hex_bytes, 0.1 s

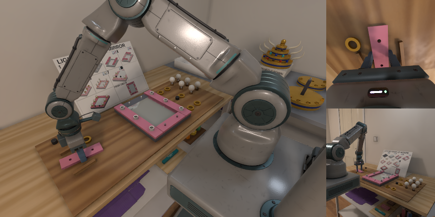R -305 513 415, 0 100 0, 58 0 -82, 44. Base. Camera 534, 0 59 81, 100 0 0

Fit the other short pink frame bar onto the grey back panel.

8197EF72D7FB8027EFB14800800800
